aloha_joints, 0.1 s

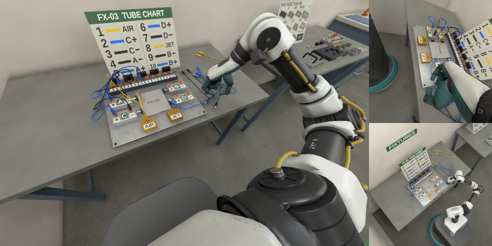R joints 34 76 125 105 -94 -7, 392 -332 152, -23 -8 -97, 60 77 -21, 11, tips 18 29 107, 18 65 108, 6 44 74, -10 40 66, -21 39 59. Torso joints 208. Base. Head -27 48. Camera 141 -40 487, 46 -30 -84, -45 -89 7
[0.599, 1.333, 2.180, 1.835, -1.643, -0.119, 0.11, 0.018, 0.029, 0.107, 0.018, 0.065, 0.108, 0.006, 0.044, 0.074, -0.010, 0.040, 0.066, -0.021, 0.039, 0.059, 0.208, 0.000, 0.000, 0.000, -0.469, 0.838]

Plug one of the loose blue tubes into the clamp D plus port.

[0.621, 1.209, 2.266, 1.533, -1.691, 0.049, 0.11, 0.018, 0.029, 0.107, 0.018, 0.065, 0.108, 0.006, 0.044, 0.074, -0.010, 0.040, 0.066, -0.021, 0.039, 0.059, 0.208, 0.000, 0.000, 0.000, -0.469, 0.838]
